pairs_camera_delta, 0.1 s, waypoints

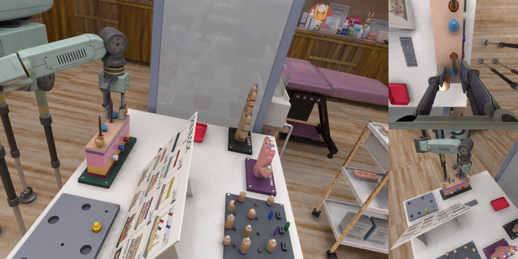R -274 -58 899, -14 83 54, -98 -20 5, 32. Camera 622, 14 -83 -53

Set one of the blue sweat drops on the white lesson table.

position x=+0 y=+0 z=+0 rotation rx=+0.0 ry=-0.7 rz=-0.4 grip=-19
